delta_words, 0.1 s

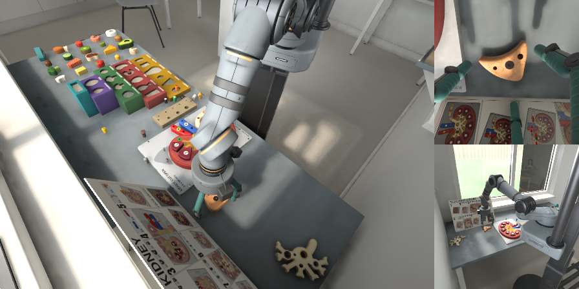R 11 628 267, 1 100 1, 100 -1 -1, 116. Base. Camera 653, 3 80 60, 100 -4 0

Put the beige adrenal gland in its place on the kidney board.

R left 1 down 17 near 1 tipaway 0 B500500500
